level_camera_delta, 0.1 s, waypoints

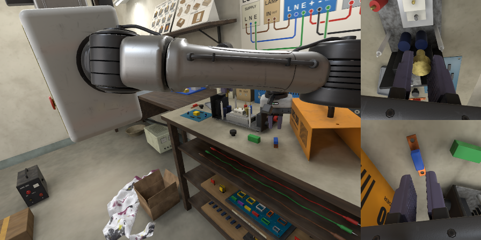R 292 320 629, 0 100 0, -89 0 46, 16. L 184 237 899, 0 100 0, -94 0 -34, 22. Base. Camera 395, -6 37 93, 99 16 0

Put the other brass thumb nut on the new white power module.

R502513493500493500500 L520545480500482500478 B500500500
